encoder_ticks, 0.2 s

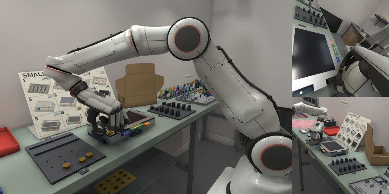R joints -29 32 74 -69 146 105, 519 190 39, -4 -3 -100, -70 -71 5, 12, tips 24 43 155, 25 90 157, 9 62 103, -14 57 89, -31 57 81. Torso joints 355. Base. Camera 11 531 339, 66 -71 -25, -73 -68 -2
1716,2413,2894,1261,3708,3238,12,24,43,155,25,90,157,9,62,103,-14,57,89,-31,57,81,355,0,0,2048

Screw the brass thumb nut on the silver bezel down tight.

1657,2346,2999,1250,3527,3159,12,25,43,155,25,90,157,8,62,105,-14,57,91,-30,57,83,355,0,0,2048
